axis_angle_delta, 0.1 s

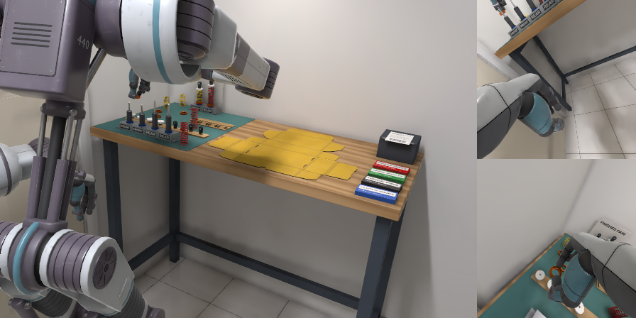R 722 180 951, 5 20 -98, 100 -6 4, 11, tips 24 35 133, 26 79 135, 8 54 84. L 274 169 689, 0 0 -100, -100 0 0, 20, tips 22 -38 153, 30 -78 154, 6 -78 154. Base. Camera -753 -479 1333, 92 16 -36, 19 -98 6

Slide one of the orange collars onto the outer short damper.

right position: -4.8 -0.5 2.7; rotation: -0.12 0.16 -0.98 3.6; gripper: 0.0; thumb: 0.0 0.3 -0.1; index: 0.0 -0.4 -0.1; middle: 0.0 0.0 -0.2
left position: 0.0 0.0 0.0; gripper: 2.0; thumb: 0.0 0.0 0.0; index: 0.0 -0.1 0.0; middle: 0.0 0.0 0.0
base: 0.0 0.0 0.0
